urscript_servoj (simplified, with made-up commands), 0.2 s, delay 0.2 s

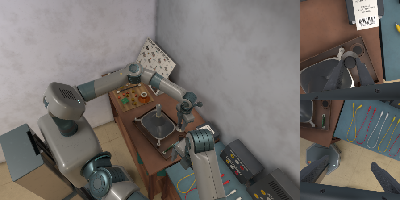R joints 124 76 -81 129 -55 115 -118, 348 -401 379, 0 0 -100, 0 -100 0, 128. L joints 98 -6 -102 67 102 -81 57, 626 -147 139, -1 1 -100, -25 -97 0, 35. Torso joints 632. Base. Camera 54 -508 1144, 42 50 -76, 78 -63 2
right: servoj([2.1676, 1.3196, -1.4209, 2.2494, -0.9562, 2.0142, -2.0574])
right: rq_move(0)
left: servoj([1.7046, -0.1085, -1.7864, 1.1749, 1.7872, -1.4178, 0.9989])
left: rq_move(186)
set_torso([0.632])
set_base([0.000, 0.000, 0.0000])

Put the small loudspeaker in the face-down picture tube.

right: servoj([2.1650, 1.3207, -1.4222, 2.2538, -0.9581, 2.0099, -2.0560])
left: servoj([1.5954, -0.2033, -1.8548, 1.0660, 1.7337, -1.3287, 0.9937])
left: rq_move(201)
set_torso([0.634])
set_base([0.000, 0.000, -0.0001])
